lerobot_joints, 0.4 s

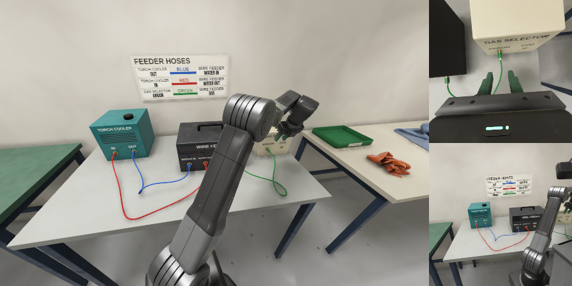R joints 63 45 44 19 75 -51, 377 -616 196, 41 -11 -91, -25 -97 0, 34. Torso joints 398. Base. Camera -88 -37 600, 77 -32 -55, -39 -92 0
{"j1.pos": 63.5, "j2.pos": 44.6, "j3.pos": 43.6, "j4.pos": 19.1, "j5.pos": 75.4, "j6.pos": -51.3, "grip.pos": 31, "t1.pos": 398.5, "forward.pos": 0.0, "left.pos": 0.0, "turn_left.pos": 0.0}

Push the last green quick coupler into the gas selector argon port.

{"j1.pos": 63.5, "j2.pos": 44.5, "j3.pos": 43.5, "j4.pos": 19.1, "j5.pos": 75.7, "j6.pos": -51.3, "grip.pos": 31, "t1.pos": 398.5, "forward.pos": 0.2, "left.pos": -0.1, "turn_left.pos": 0.0}
